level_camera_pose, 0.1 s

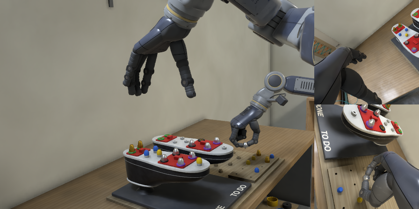R 267 383 1048, 1 100 1, -99 1 -14, 4, tips 18 33 106, 19 59 108, 7 44 66, -10 40 59, -21 39 53. L 8 101 620, 0 100 0, 77 0 -64, 96, tips 15 12 123, 21 -106 124, 4 -106 125, -13 -107 122, -28 -104 102. Base. Camera 482, -1 20 98, 100 6 0
R567596512501600501401501486004t500500500i500500500m500500500r500500500l500500500 L502525405500600500577500436096t500500500i500500500m500500500r500500500l500500500 B500500500

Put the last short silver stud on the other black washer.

R555588508500600500405500469000t500506497i501492496m500500498r500501499l500500499
